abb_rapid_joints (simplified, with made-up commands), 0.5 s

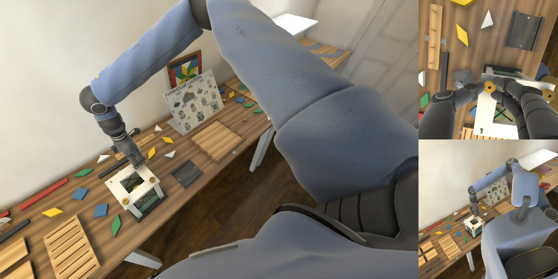R joints 101 6 -121 101 -59 5 -25, 673 107 208, 0 0 -100, -88 -48 0, 12, tips 0 -18 175, 15 17 177, -15 16 177. Torso joints 890. Base. Camera 129 -33 901, 58 -26 -77, -40 -91 0
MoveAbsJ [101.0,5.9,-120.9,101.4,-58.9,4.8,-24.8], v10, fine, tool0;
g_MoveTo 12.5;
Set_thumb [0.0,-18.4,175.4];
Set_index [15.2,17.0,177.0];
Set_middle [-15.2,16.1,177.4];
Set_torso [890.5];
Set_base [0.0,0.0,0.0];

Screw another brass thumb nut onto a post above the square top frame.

MoveAbsJ [96.1,8.7,-114.0,100.9,-66.4,1.3,28.7], v60, fine, tool0;
g_MoveTo 0.0;
Set_thumb [0.0,-1.4,168.4];
Set_index [15.2,5.9,173.0];
Set_middle [-15.2,3.3,172.2];
Set_base [0.0,-0.1,0.0];
